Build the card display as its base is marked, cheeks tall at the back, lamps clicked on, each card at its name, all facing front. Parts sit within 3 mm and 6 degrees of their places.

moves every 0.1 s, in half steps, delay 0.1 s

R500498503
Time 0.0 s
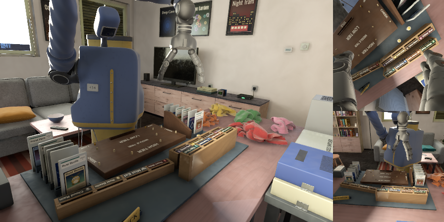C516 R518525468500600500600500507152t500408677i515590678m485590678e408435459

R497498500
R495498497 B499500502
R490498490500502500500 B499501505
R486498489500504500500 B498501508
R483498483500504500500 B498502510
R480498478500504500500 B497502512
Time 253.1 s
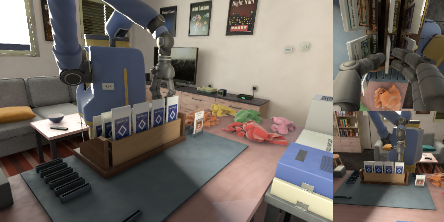C516 R498555483499600501424498565014t500481677i515517678m485518679e399419462

hold
R503492503t500498500i500503500m500502500e497496505
R503484503e492492509
R501470504e486488511
R503456503t500501500i500499500m500499500e482486512
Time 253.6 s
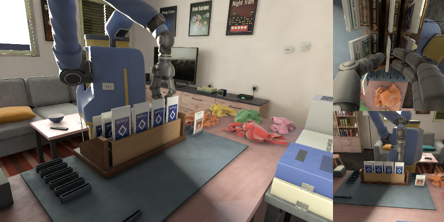C516 R499552483499600501424498565018t500479677i515520678m485520679e398417464

R511438507t500501500e482480522
R523428512e492476532
R554442526499502498500e528484534
R584472537e568500530
R605506544e598516526
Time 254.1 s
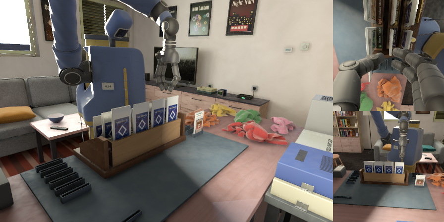C516 R509538488500600500425499566016t500480677i515518678m485518678e402413472

R612524546e610524524
R613530547499500498500e611530526
R612530549e608534528
R607540547499500496500e604540526
R598552542
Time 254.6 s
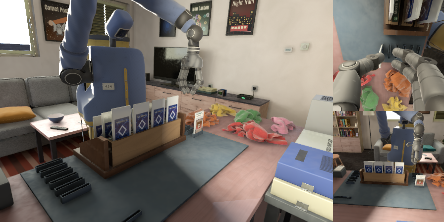C516 R537546499499600500425499566016t500480677i515518678m485518678e431420480

R574564530
R545570520e562554481
R520560509e540554460
R505542503e524540463
R498518501499502498500e509518480
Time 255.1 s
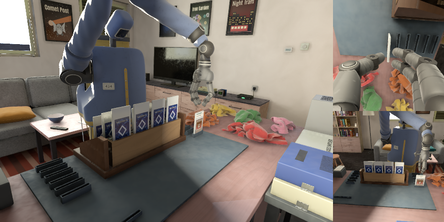C516 R549562503500600500425500566016t500480677i515518678m485518678e446433477

R497504503
R498498504499500498500
hold
hold
hold
hold
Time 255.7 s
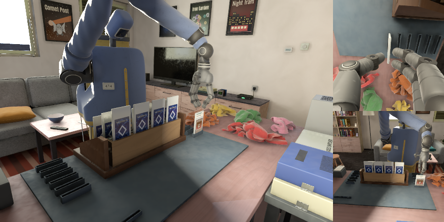C516 R549562504501600500425501566016t500480677i515518678m485518678e446433476

R497498500
hold
R497498500
hold
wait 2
R498516504
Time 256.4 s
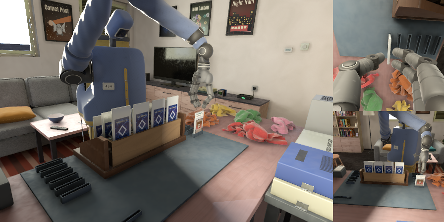C516 R549562503501600500425501566016t500480677i515518678m485518678e446433476

R498534504
R497544503
R498540501
R498534501
R498528501500500500500
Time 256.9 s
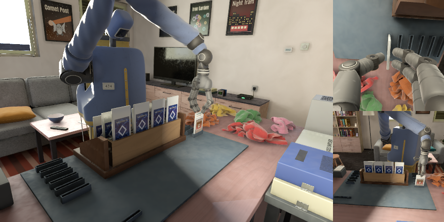C516 R548571504501600500425501566016t500480677i515518678m485518678e449438473

hold
R500504503
R500498503
Rt500505500i500495500m500494500
hold
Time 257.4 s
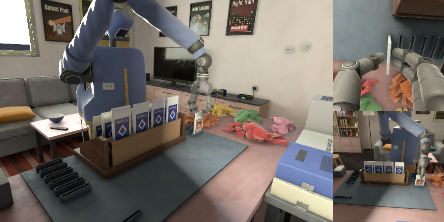C516 R548574504501600500425501566014t500481677i515518678m485517679e450439472

Rt500505500i500495500m500494500
Rt500505500i500495500m500494500
Rt500505500i500495500m500494500
Rt500500499i500494500m500499499
Rt500506497i500495498m500494497
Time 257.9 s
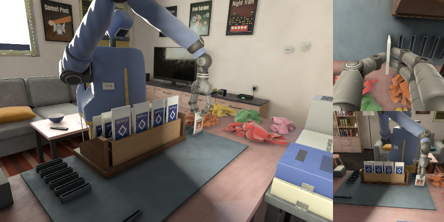C516 R548574504501600500425501566004t500485677i515512679m485512679e450439472

Rt500513494i500491496m500489495
Rt500520491i500489494m500486494
hold
Ri500488494m500486494
hold
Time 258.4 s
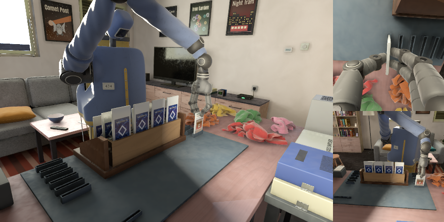C516 R548575504501600500425500566001t500487676i515511678m485511678e450439472

Rt500517492
hold
hold
R498478501
R498454501e484478513
R498428501e474464521
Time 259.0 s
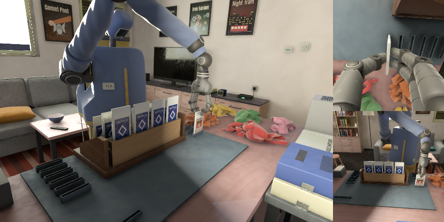C516 R548570504501600500425500566001t500487676i515511678m485511678e449437473

R497410503e469458525
R494388499500504500500e462454526
R492374496501508502500e456450528
R484370490501518502500e449450526
R475372485500528500500
